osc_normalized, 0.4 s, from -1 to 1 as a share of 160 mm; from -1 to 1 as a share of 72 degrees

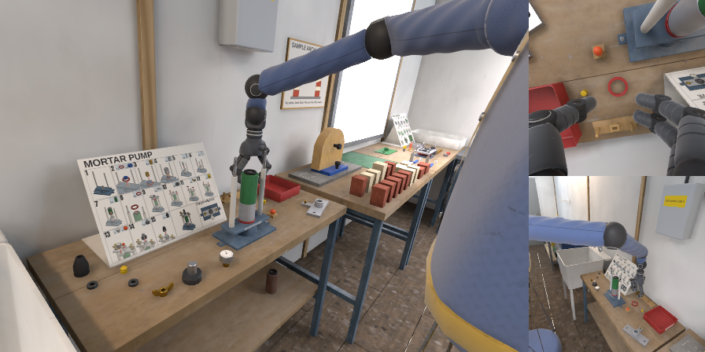R 872 -424 121, -1 0 -100, 23 97 0, 60, tips 0 -45 172, 15 37 165, -15 38 165. Base. Camera 149 402 528, 59 -74 -33, -76 -65 9

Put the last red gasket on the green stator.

[0.002, -0.002, -0.439, -0.003, -0.005, -0.005, 0.29, 0.000, 0.012, -0.003, 0.000, -0.002, -0.005, 0.000, 0.000, 0.000, 0.000, 0.000, 0.000]
